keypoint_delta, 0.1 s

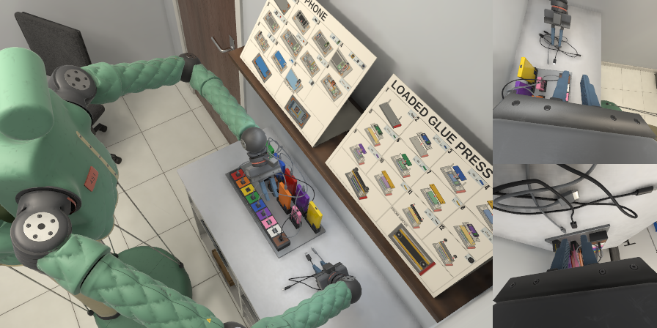R 232 1549 533, -31 70 64, -89 1 -45, 23. L 51 1307 707, 28 71 -64, -91 -1 -41, 23. Base. Camera 1625, -2 84 54, 100 3 0

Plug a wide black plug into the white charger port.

R498507505501501500500500501 L500500501 B500500500
